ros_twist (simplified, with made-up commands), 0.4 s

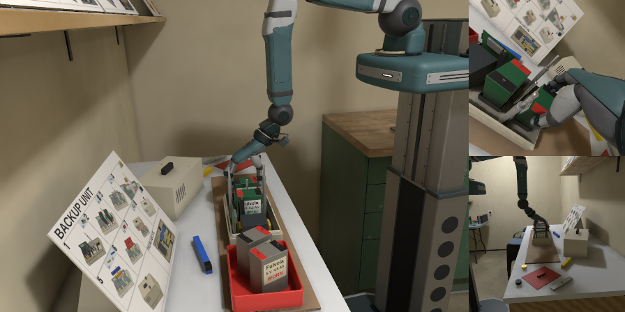R 529 -17 107, 2 4 -100, 99 -13 1, 64, tips 15 7 125, 21 85 125, 4 86 125. Camera 785 1007 587, -20 -92 -35, -97 23 -5

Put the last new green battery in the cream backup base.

twist: {linear: {x: -0.001, y: -0.001, z: 0.004}, angular: {x: 0.00, y: 0.00, z: 0.00}}
gripper: {position: 0.049}
thumb: {thumb_x: 0.000, thumb_y: 0.000, thumb_z: 0.000}
index: {index_x: 0.000, index_y: 0.000, index_z: 0.000}
middle: {middle_x: 0.000, middle_y: 0.000, middle_z: 0.000}
